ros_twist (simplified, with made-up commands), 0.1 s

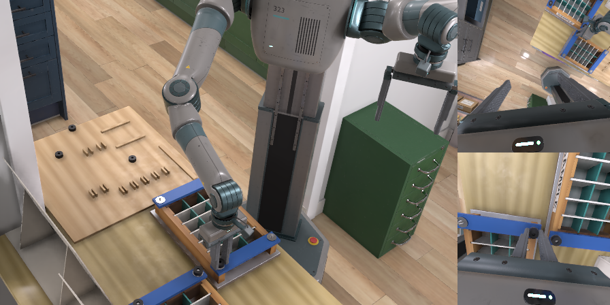R 730 -28 952, 0 0 -100, 80 -59 0, 25. L 576 360 1454, 0 0 -100, 0 -100 0, 128. Base. Camera 1837 225 2320, -74 -17 -65, -28 96 7

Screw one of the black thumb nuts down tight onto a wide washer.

right_twist: {linear: {x: 0.000, y: 0.000, z: 0.000}, angular: {x: 0.00, y: 0.00, z: -2.05}}
right_gripper: {position: 0.017}
left_twist: {linear: {x: 0.000, y: 0.000, z: 0.000}, angular: {x: 0.00, y: 0.00, z: 0.00}}
left_gripper: {position: 0.128}
cmd_vel: {linear: {x: 0.000, y: 0.000}, angular: {z: 0.00}}
